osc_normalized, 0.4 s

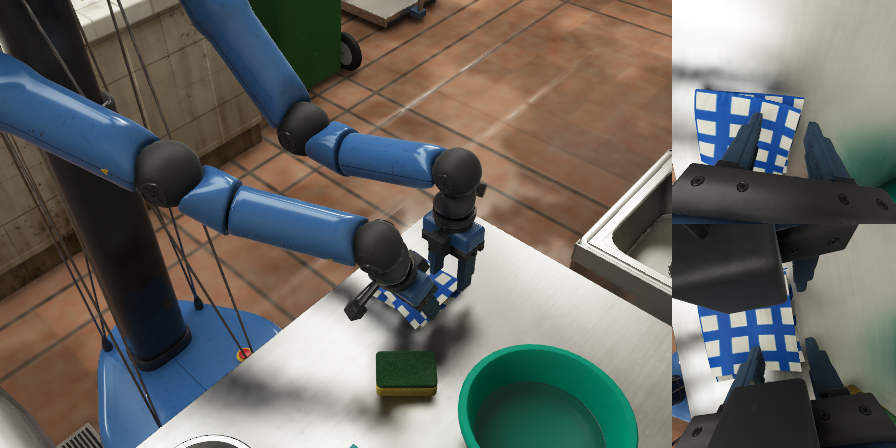R 643 188 40, 4 43 -90, 100 -2 3, 50. L 645 272 42, 5 -2 -100, 100 -2 5, 50. Camera 1079 -393 936, -53 48 -70, 71 70 -5

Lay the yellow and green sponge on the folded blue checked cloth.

[0.021, -0.002, 0.036, 0.000, 0.000, 0.000, -0.06, 0.021, 0.002, 0.037, 0.000, 0.000, 0.000, -0.06]
